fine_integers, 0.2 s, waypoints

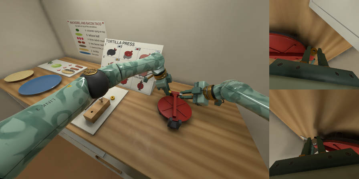R 640 -181 40, 48 59 -65, -85 12 -52, 19. L 652 -99 44, 8 -48 -87, 98 -14 17, 23. Base. Head 11 40. Camera 201 15 406, 76 15 -64, 19 -98 0
64024,-18128,3950,-16642,15572,696,1865,65204,-9882,4361,20561,17099,-3512,2341,0,0,0,1920,6905

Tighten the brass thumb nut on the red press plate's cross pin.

64030,-18060,3863,-16827,17437,3279,0,65228,-9737,4242,20066,16092,-2021,0,2,-20,-7,1897,6912
